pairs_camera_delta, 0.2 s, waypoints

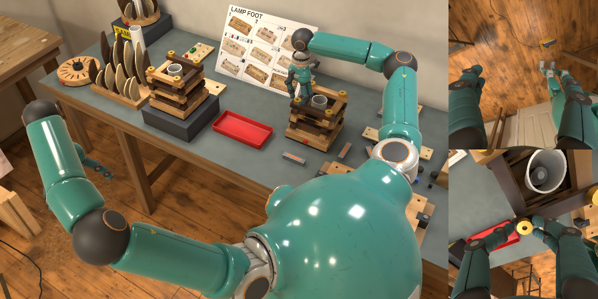R 259 -182 1428, 6 69 72, 57 57 -59, 29, tips 0 -23 145, 12 22 146, -12 23 147. L -351 95 976, 6 68 73, 84 -42 33, 126, tips 0 75 145, 12 -74 147, -12 -74 147. Base. Camera 1112, -5 -69 -73

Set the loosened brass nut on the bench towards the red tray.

R: position x=+0 y=+0 z=+0 rotation rx=+1.5 ry=+19.6 rz=+20.7 grip=-1 thumb thumb_x=+0 thumb_y=+0 thumb_z=+0 index index_x=+0 index_y=+1 index_z=+0 middle middle_x=+0 middle_y=+0 middle_z=+0 | L: position x=+0 y=+0 z=+0 rotation rx=-0.2 ry=-0.1 rz=+0.2 | base forward=+0 left=+0 turn_left=+0.0
